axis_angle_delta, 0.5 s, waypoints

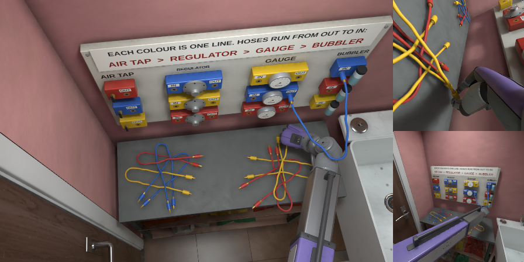R 730 -334 53, 42 -31 -85, 52 86 -5, 0, tips 14 37 122, 16 62 122, 7 32 71, -8 28 65, -17 31 56. Base. Camera 327 128 1277, 38 -9 -92, -24 -97 0

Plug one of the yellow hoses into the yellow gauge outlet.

position: 0.0 0.0 0.6; rotation: -0.55 -0.83 0.06 7.9; gripper: 0.1; thumb: 0.1 1.2 -0.4; index: 0.2 -1.2 -0.3; middle: 0.0 0.0 0.0; ring: 0.0 0.0 -0.1; little: 0.0 0.0 0.1
base: 0.0 0.0 0.0
